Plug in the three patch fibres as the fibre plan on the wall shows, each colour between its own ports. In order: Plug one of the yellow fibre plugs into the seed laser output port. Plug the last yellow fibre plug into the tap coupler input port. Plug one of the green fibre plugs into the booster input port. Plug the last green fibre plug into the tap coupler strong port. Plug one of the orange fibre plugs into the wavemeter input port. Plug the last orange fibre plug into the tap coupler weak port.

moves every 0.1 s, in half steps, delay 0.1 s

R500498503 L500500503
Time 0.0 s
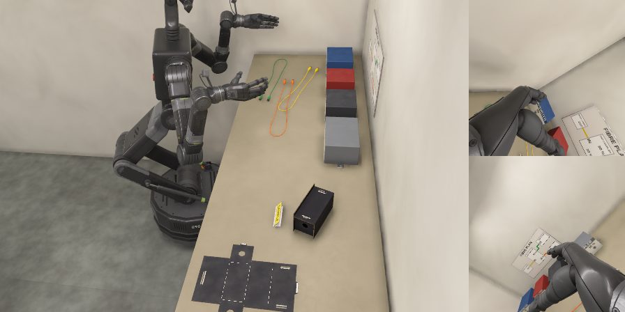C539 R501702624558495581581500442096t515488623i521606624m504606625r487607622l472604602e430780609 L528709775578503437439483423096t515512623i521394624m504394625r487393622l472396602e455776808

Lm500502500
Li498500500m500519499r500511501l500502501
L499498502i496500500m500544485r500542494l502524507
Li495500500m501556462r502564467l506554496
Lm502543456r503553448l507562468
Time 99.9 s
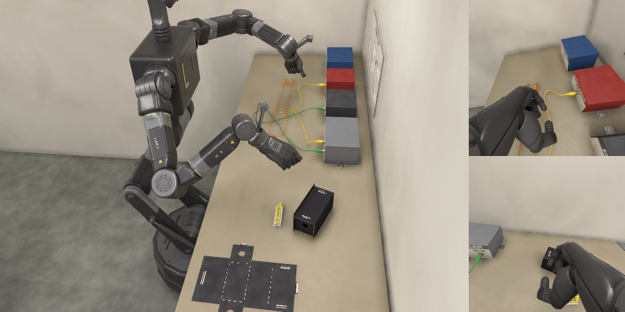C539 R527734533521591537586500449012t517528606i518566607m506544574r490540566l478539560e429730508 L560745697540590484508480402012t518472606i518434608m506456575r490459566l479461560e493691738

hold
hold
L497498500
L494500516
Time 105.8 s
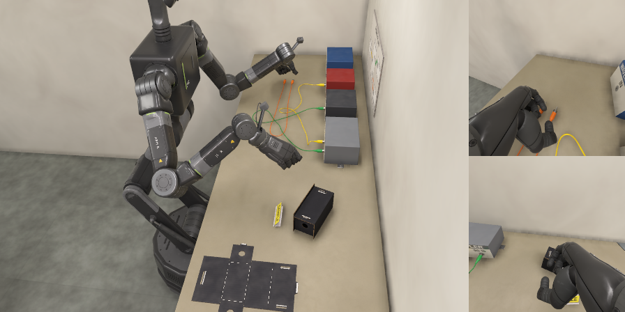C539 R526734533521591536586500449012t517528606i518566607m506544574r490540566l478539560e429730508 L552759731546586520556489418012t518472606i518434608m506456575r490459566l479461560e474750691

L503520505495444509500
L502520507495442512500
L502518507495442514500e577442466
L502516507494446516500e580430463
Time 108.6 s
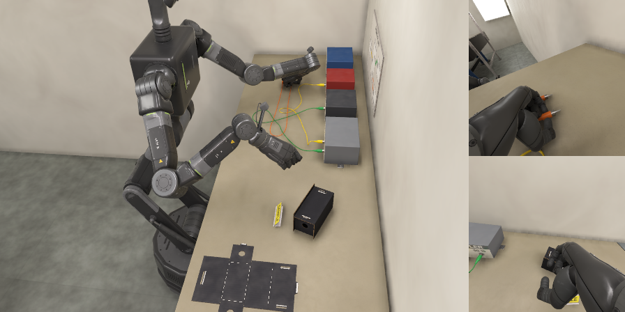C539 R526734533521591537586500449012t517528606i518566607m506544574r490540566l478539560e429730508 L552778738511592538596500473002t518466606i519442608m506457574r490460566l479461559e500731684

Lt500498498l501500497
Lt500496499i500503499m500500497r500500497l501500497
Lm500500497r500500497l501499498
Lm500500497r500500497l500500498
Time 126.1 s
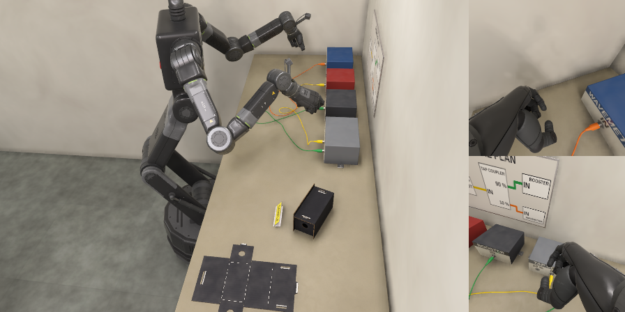C539 R556734613511591541597500475012t517528606i518566607m506544574r490540566l478539560e469730562 L568752788537590478491481402011t518472606i517434608m506457574r490460566l479461559e475737765

L432466560500492500500
L446474546500494500500
L463482534500496500500
L480490517502498501500
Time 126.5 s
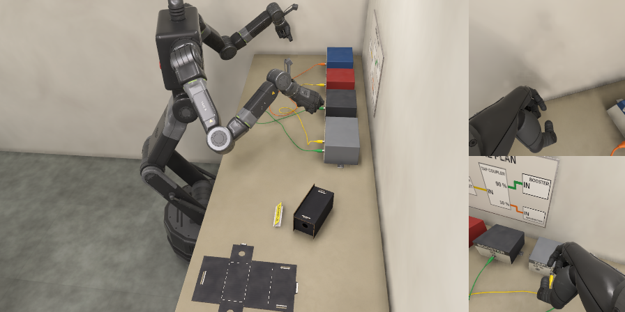C539 R556734613511591541597500475012t517528606i518566607m506544574r490540566l478539560e469730562 L557746799538590481495481402011t518472606i517434608m506457574r490460566l479461559e469737771

hold
hold
hold
hold
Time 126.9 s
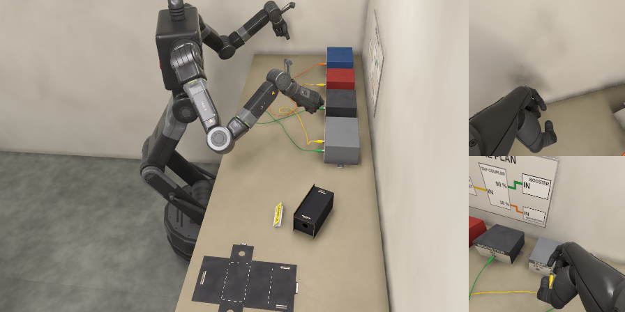C539 R556734613511591541597500475012t517528606i518566607m506544574r490540566l478539560e469730562 L554745801538591482496482402011t518472606i517434608m506457574r490460566l479461559e468737772

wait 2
L500498500
hold
L498498499
L498498499
hold
B499495498
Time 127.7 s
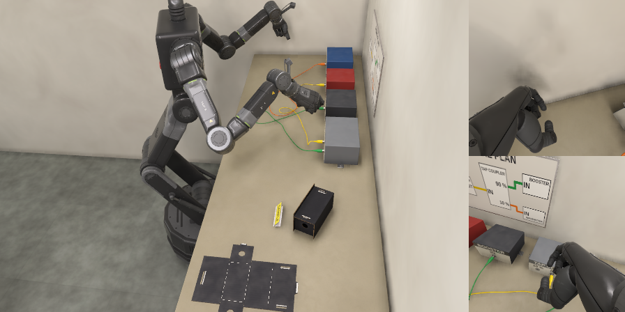C539 R556734613511591541597500475012t517528606i518566607m506544574r490540566l478539560e469730562 L554745801538591482496482402011t518472606i517434608m506457574r490460566l479461559e468737772

B498486494
B496475490
B494465486
B493457483
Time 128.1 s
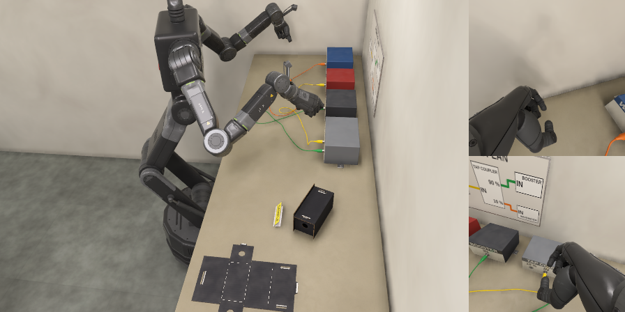C539 R554733603512591540596500472012t517528606i518566607m506544574r490540566l479539560e467730556 L557746791538591480494481402011t518472606i517434608m506457574r490460566l479461559e469737766

B492451480
B490446478
B489441476
B490440476
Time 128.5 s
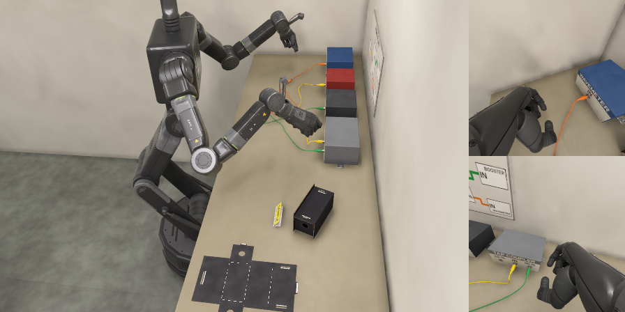C539 R547734572514591540594500466012t517528606i518566607m506544574r490540566l478539560e458730532 L562745760536591478488482402011t518472606i517434608m506457574r490460566l479461559e473737742

B489439475
B489440475
B490443476
B491447479
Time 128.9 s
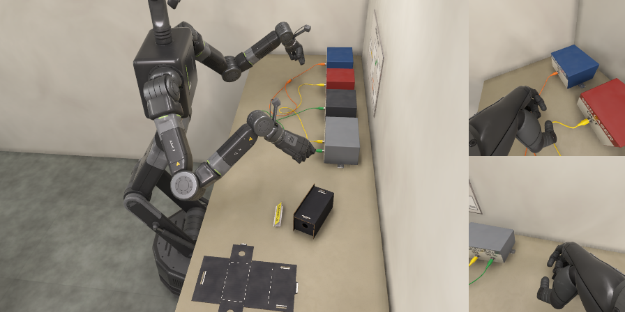C539 R535734532518591539591500459012t517528606i518566607m506544574r490540566l478539560e441730498 L565745718534591476480482404011t518472606i517434608m506457574r490460566l479461559e475737705

B492453481
B493461484
B495470487
B497479492
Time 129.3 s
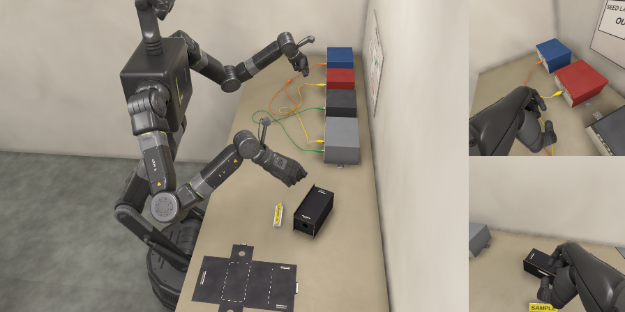C539 R527734511519590538589500454012t517528606i518566607m506544574r490540566l478539560e432730482 L566745695533591474475482405011t518472606i517434608m506457574r490460566l479461559e475737688

B498489496
hold
hold
hold
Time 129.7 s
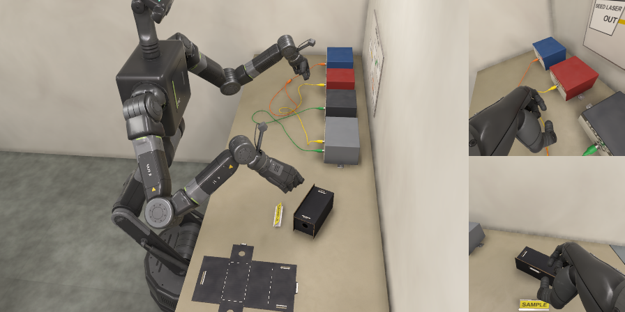C539 R525733507520591537588500453012t517528606i518566607m506544574r490540566l478539560e429730477 L566745690533591474474482405011t518472606i517434608m506457574r490460566l479461559e475737681

hold
hold
hold
hold
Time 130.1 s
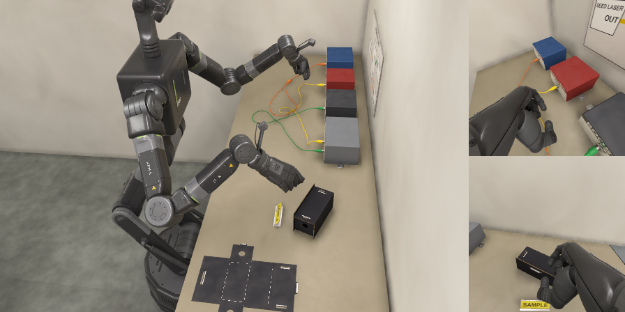C539 R525734506520591537588500453012t517528606i518566607m506544574r490540566l478539560e429730477 L566745690533591474474482405011t518472606i517434608m506457574r490460566l479461559e475737681

hold
hold
L494502513501490498500
L486508528503478500500
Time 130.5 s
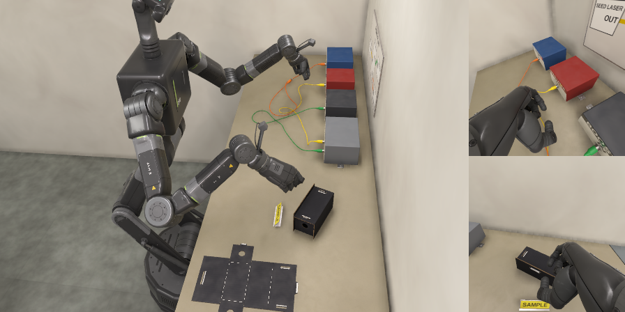C539 R525734506520591537588500453012t517528606i518566607m506544574r490540566l478539560e429730476 L566745690533591474475482405011t518472606i517434608m506457574r490460566l479461559e475737681

L480514541504468501500
L477518551507458501500
L474522560507452501500
L474524563507452501500
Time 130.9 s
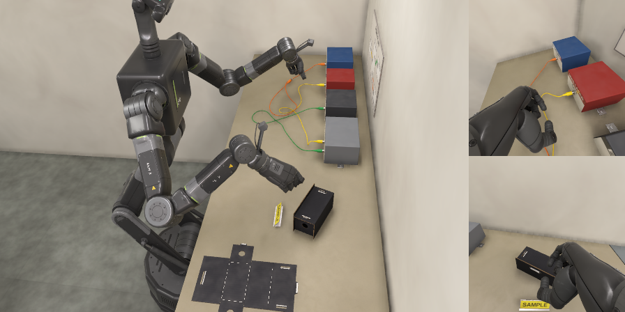C539 R525734506520591537588500453012t517528606i518566607m506544574r490540566l478539560e429730476 L562749700538592487501486401011t518472606i517434608m506457574r490460566l479461559e474738681

L474526563507452501500
L474528563509450502500
L474530563507450504500
L477530562507450504500e517484502
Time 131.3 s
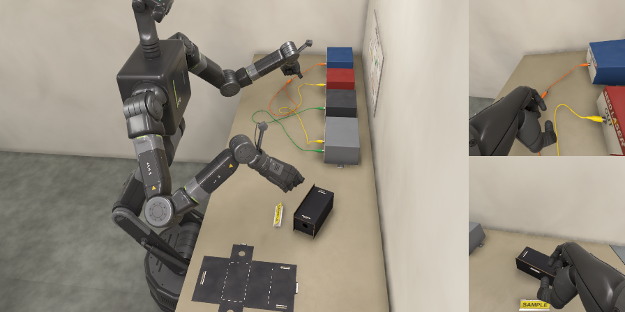C539 R525734506520591537588500453012t517528606i518566607m506544574r490540566l478539560e429730477 L556755715538592506537491408011t518472606i517434608m506457574r490460566l479461559e474738680

L477532562507450504500e521480503
L477534562507450504500e526478501
L477534560506454502500
L480530554506458502500
